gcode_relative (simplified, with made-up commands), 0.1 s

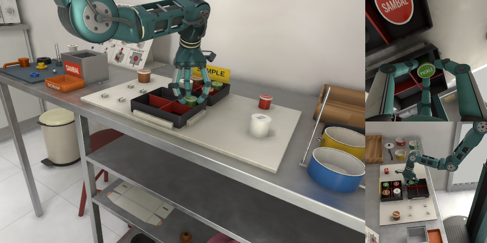R 476 -130 903, -15 -19 -97, -75 -62 24, 39, tips 0 -29 152, 24 14 152, -24 14 152. Base. Camera -123 -452 1173, 77 44 -46, 52 -85 6

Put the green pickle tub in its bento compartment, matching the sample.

G91 G1 X-0.2 Y0.0 Z7.7 A0.0 B0.0 C0.0 S47.4
M100 (thumb) 0.0 -3.5 0.0
M100 (index) 3.4 1.2 0.1
M100 (middle) -3.3 2.2 0.1
